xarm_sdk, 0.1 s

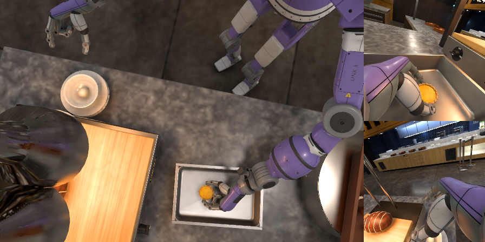R 666 -113 376, 52 52 -68, 71 -71 0, 50, tips 15 2 124, 15 91 126, 7 44 74, -10 40 66. L 569 428 20, 53 -54 -66, -71 -71 0, 32, tips 15 -12 124, 15 -73 125, 6 -44 68, -10 -40 61. Camera 580 304 1157, -7 -12 -99, -84 54 -1
right.set_servo_cartesian([665.6, -113.2, 376.0, -179.8, -47.2, 44.7])
right.set_gripper_position(444)
right.move_thumb(15.2, 2.2, 124.4)
right.move_index(14.8, 90.9, 125.8)
right.move_middle(6.5, 43.8, 74.4)
right.move_ring(-10.0, 40.4, 65.6)
left.set_servo_cartesian([568.7, 427.5, 19.9, 179.8, -49.0, -44.9])
left.set_gripper_position(283)
left.move_thumb(15.1, -11.6, 124.4)
left.move_index(15.4, -73.5, 125.2)
left.move_middle(6.1, -43.6, 68.4)
left.move_ring(-10.0, -40.4, 60.9)

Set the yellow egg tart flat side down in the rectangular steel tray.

right.set_servo_cartesian([665.6, -113.2, 375.9, -179.8, -47.3, 44.8])
right.set_gripper_position(447)
right.move_thumb(14.5, 1.8, 124.3)
right.move_index(14.9, 91.1, 125.8)
right.move_middle(6.6, 43.8, 74.5)
right.move_ring(-10.0, 40.3, 65.4)
left.set_servo_cartesian([568.7, 427.5, 29.8, 179.8, -49.0, -44.9])
left.set_gripper_position(370)
left.move_thumb(15.1, -3.6, 124.3)
left.move_index(15.4, -85.5, 125.2)
left.move_middle(6.1, -43.6, 70.4)
left.move_ring(-10.0, -40.4, 62.9)
